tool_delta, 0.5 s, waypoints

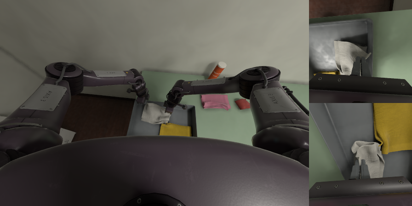R 100 721 318, -8 99 6, -28 3 -96, 3. L -71 707 378, 11 99 1, 28 -4 96, 2. Base. Head 0 62. Camera 843, 0 89 47, 100 0 0

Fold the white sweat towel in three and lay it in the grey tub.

R505493443497499500497 L492506439504500500498 B500500500
